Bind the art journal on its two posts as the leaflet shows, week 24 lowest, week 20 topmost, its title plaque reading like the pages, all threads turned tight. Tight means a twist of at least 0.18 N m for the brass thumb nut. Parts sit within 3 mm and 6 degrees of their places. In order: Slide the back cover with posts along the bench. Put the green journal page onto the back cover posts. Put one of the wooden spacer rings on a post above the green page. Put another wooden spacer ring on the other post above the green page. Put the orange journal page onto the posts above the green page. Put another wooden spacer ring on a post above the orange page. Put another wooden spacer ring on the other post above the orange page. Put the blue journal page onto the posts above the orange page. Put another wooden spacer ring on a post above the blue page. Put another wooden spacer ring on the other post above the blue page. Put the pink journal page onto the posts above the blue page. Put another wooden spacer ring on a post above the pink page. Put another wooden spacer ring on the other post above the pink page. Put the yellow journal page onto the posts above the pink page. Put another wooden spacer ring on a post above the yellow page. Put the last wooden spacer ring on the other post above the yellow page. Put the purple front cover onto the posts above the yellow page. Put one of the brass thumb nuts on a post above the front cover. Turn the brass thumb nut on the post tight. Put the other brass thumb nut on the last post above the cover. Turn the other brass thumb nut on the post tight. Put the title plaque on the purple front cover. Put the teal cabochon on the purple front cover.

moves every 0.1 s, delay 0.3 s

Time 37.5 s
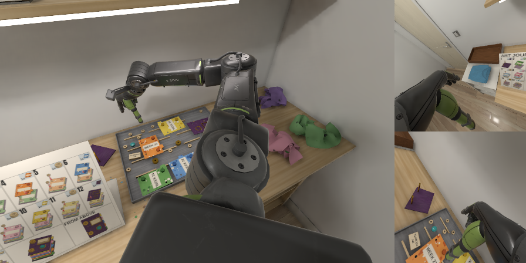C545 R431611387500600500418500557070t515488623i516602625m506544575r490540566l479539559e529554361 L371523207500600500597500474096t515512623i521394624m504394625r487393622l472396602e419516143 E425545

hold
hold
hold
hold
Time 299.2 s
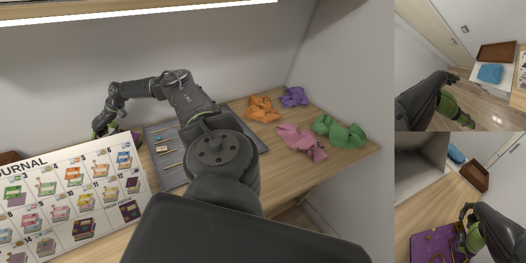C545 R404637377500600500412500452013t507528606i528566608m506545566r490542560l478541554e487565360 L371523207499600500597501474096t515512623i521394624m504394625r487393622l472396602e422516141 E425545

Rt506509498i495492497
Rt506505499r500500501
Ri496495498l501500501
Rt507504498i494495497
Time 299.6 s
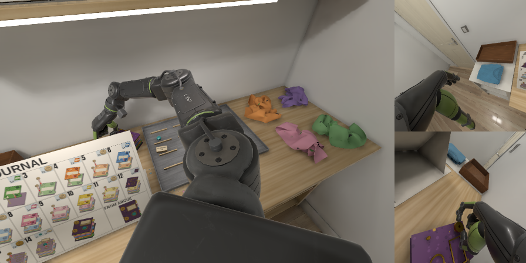C545 R404637377500600500412500452004t504534606i529560608m506545568r490542560l478540555e487564360 L371523207499600500597501474096t515512623i521394624m504394625r487393622l472396602e421516141 E425545

Rt508504498m500500501
Rt509504497i494495496
Rt509504497i494494496
Rt509504496
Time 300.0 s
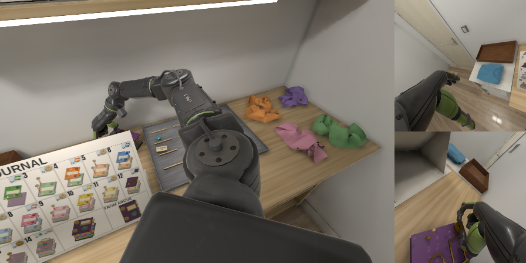C545 R404637377500600500412500452006t507533607i526563609m506545568r490542561l479540556e487564360 L371523207499600500597501474096t515512623i521394624m504394625r487393622l472396602e421516141 E425545

Rt507505496i496492496
hold
Rt502498499i498501499
Rt501497499i499504499
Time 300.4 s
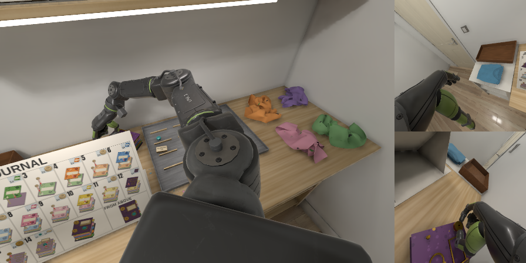C545 R404637377500600500412500452009t515531607i520565609m506545569r490542561l479540556e487564360 L371523207499600500597501474096t515512623i521394624m504394625r487393622l472396602e421516141 E425545

Rt500497500i501504500
Rt496498500i505503500
Rt490500500i509499500
Rt487502500i512496500
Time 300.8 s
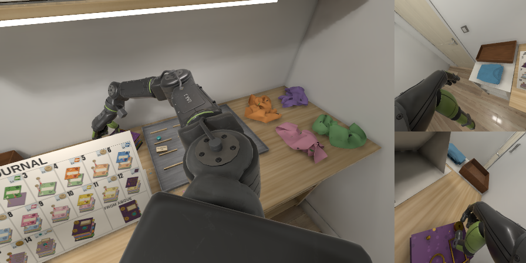C545 R404637377500600500412500452014t517528606i518568608m506545569r490542561l479540556e487565359 L371523207499600500597501474096t515512623i521394624m504394625r487393622l472396602e422516141 E425545

Rt490504500i509495500
Rt496505500i504494500
Rt502508499i497492498
Rt506509498i495491497
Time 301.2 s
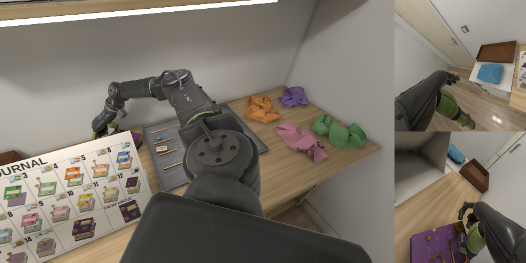C545 R404637377500600500412500452012t504529606i530565608m506545569r490542561l479540556e487564360 L371523207499600500597501474096t515512623i521394624m504394625r487393622l472396602e422516141 E425545

Rt506506499i495494498
Rt506505499
Rt507504498i495495497
Rt507504498i495495497
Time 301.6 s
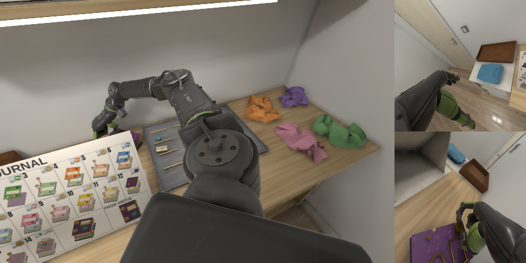C545 R404637377500600500412500452004t505534607i529560608m506545569r490542561l479540556e487564360 L371523207499600500597501474096t515512623i521394624m504394625r487393622l472396602e421516141 E425545

Rt508504497i494495496
Rt509504497
Rt509505496i495494496
Rt508505496i496493496
